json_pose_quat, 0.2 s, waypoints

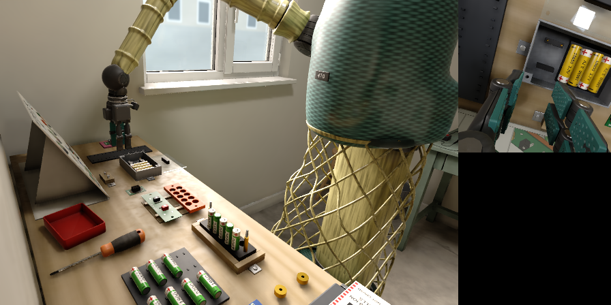R 794 -322 98, 1 0 -100, -27 96 -1, 39. Base. Camera 873 729 484, -41 -83 -38, -91 42 6
{"arm": {"position": [0.794, -0.322, 0.098], "rotation": [0.004, -0.134, 0.991, -0.002], "gripper": 0.039}, "base": [0.000, 0.000, 0.000]}

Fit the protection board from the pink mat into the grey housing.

{"arm": {"position": [0.799, -0.381, 0.097], "gripper": 0.042}}
